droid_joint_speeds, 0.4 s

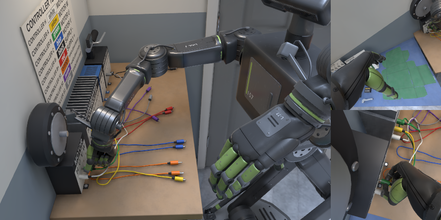R joints 87 8 -94 62 -108 86 -2, 623 -36 906, 50 35 -79, -30 -79 -54, 2, tips 17 34 106, 18 57 108, 7 45 62, -10 43 56, -22 42 50. L joints 23 119 18 118 116 -79 34, 329 335 1232, 0 0 -100, -100 0 0, 96, tips 15 12 123, 21 -106 124, 4 -106 125, -13 -107 122, -28 -104 102. Torso joints 401. Base. Camera 540 620 1634, -19 -76 -63, -96 26 -2

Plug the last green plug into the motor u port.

[0.00, -0.01, 0.00, -0.03, 0.00, -0.01, -0.02, 1.00, 0.003, 0.020, -0.013, 0.003, -0.017, -0.013, 0.000, 0.000, 0.000, 0.000, 0.000, 0.000, 0.000, 0.000, 0.000, -0.01, 0.00, 0.00, 0.00, 0.00, 0.00, 0.00, 0.00, 0.000, 0.000, 0.000, 0.000, 0.000, 0.000, 0.000, 0.000, 0.000, 0.000, 0.000, 0.000, 0.000, 0.000, 0.000, 0.000, 0.000, 0.000, 0.000]
